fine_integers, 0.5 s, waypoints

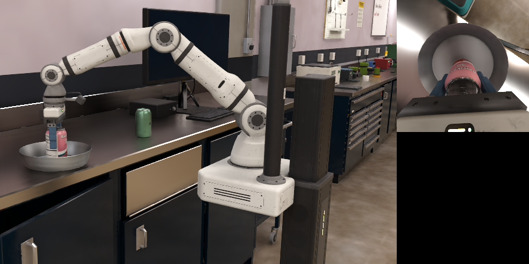R 581 398 1071, 0 0 -100, -57 82 0, 66. Camera -617 1513 1453, 50 -84 -21, -86 -51 3
58122,39789,107110,9470,-29948,-27,6574

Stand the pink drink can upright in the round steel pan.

58118,39754,106724,9464,-29924,12,7970
